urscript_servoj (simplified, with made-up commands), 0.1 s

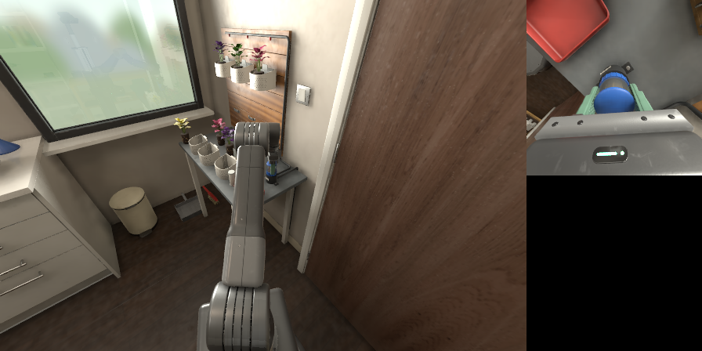R joints 13 69 34 0 76 81, 752 -231 83, 0 0 -100, 100 -8 0, 56. Torso joints 421. Camera -82 -18 715, 77 -15 -62, -20 -98 0
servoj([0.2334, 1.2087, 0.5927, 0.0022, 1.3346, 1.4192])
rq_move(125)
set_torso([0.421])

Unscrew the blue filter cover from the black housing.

servoj([0.2346, 1.2068, 0.5936, 0.0038, 1.3382, 0.9204])
rq_move(144)
